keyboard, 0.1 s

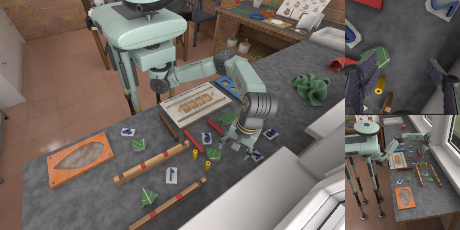R 226 547 299, 0 100 0, 79 0 -61, 81. Base. Camera 638, -1 75 66, 100 2 0

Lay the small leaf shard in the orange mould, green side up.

> a3 r2 w1 q7 x16
